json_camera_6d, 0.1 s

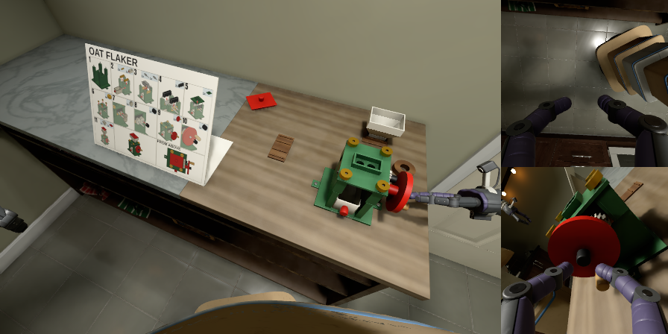R 388 70 529, -97 -3 26, 26 -2 97, 25, tips 0 -21 146, 0 21 147. L -363 78 336, 0 59 80, 95 24 -18, 30, tips 0 24 146, 0 -23 146. Base. Camera 572, 0 -60 -80
{"right": {"position": [0.388, 0.070, 0.529], "rotation": [0.025, -0.999, -0.023, 0.261, -0.016, 0.965], "gripper": 0.025, "thumb": [0.000, -0.021, 0.146], "index": [0.000, 0.021, 0.147]}, "left": {"position": [-0.363, 0.078, 0.336], "rotation": [0.297, -0.769, 0.566, 0.955, 0.237, -0.179], "gripper": 0.030, "thumb": [0.000, 0.024, 0.146], "index": [0.000, -0.023, 0.146]}, "base": [0.000, 0.000, 0.000]}

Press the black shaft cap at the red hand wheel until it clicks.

{"right": {"position": [0.383, 0.068, 0.530], "rotation": [0.025, -0.999, -0.023, 0.261, -0.016, 0.965], "gripper": 0.025, "thumb": [0.000, -0.021, 0.146], "index": [0.000, 0.021, 0.146]}, "left": {"position": [-0.363, 0.078, 0.336], "rotation": [0.297, -0.769, 0.566, 0.955, 0.237, -0.179], "gripper": 0.030, "thumb": [0.000, 0.024, 0.146], "index": [0.000, -0.023, 0.146]}, "base": [0.000, 0.000, 0.000]}
